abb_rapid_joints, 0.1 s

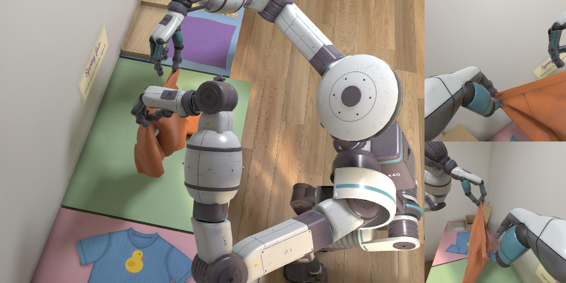R joints 131 47 -64 93 123 -65 1, 739 -74 1219, -17 50 -85, 57 75 32, 19, tips 26 33 152, 22 91 155, 9 54 93. L joints 136 43 -53 111 59 -104 46, 732 171 1281, 34 11 -93, -94 9 -33, 0, tips 36 -55 150, 30 -73 156, 7 -61 150. Torso joints 284. Base. Camera 481 874 2389, 5 -52 -85, -98 -19 6
T_ROB_R: MoveAbsJ [131.4,47.0,-63.9,92.5,122.9,-64.7,1.0], vmax, fine, tool0;
T_ROB_R: g_MoveTo 19.0;
T_ROB_R: Set_thumb [25.7,33.1,152.4];
T_ROB_R: Set_index [21.9,91.0,154.6];
T_ROB_R: Set_middle [8.7,54.0,93.2];
T_ROB_L: MoveAbsJ [136.1,42.6,-52.9,111.3,58.7,-103.7,46.1], vmax, fine, tool0;
T_ROB_L: g_MoveTo 0.0;
T_ROB_L: Set_thumb [35.6,-55.3,150.4];
T_ROB_L: Set_index [30.4,-72.8,155.5];
T_ROB_L: Set_middle [6.7,-60.8,149.9];
Set_torso [283.9];
Set_base [0.0,0.0,0.0];

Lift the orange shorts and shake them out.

T_ROB_R: MoveAbsJ [132.3,49.3,-65.6,95.6,119.7,-61.4,11.1], vmax, fine, tool0;
T_ROB_R: g_MoveTo 42.7;
T_ROB_R: Set_thumb [18.3,10.0,153.3];
T_ROB_R: Set_index [21.8,91.0,155.6];
T_ROB_R: Set_middle [8.7,54.0,93.4];
T_ROB_L: MoveAbsJ [136.2,42.7,-52.9,111.2,58.5,-103.9,46.1], vmax, fine, tool0;
T_ROB_L: Set_thumb [25.4,-75.6,140.6];
T_ROB_L: Set_index [28.8,-49.8,146.1];
T_ROB_L: Set_middle [6.7,-60.6,149.8];
Set_base [-0.1,0.1,0.0];
